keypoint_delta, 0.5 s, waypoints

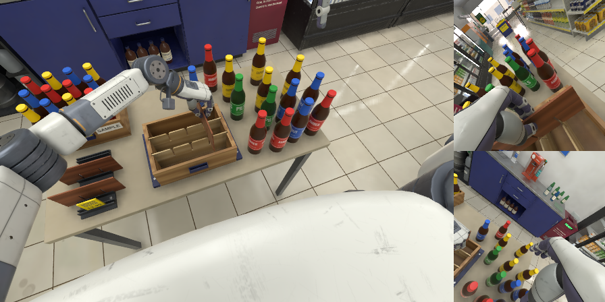R 157 223 460, 0 100 0, -35 0 94, 96, tips 15 -12 123, 21 106 124, 4 106 125, -13 107 122, -28 104 102. L -79 550 451, 5 100 -1, -94 4 -34, 0, tips 14 -39 124, 23 -54 125, 6 -53 125, -10 -43 56, -22 -42 51. Base. Head -20 61. Camera 745, 0 87 49, 100 0 0

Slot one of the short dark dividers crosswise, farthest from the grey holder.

R500499499 L498510502496500498504500502t501486495i499507497m499508496r500500500l500500500 B500500500
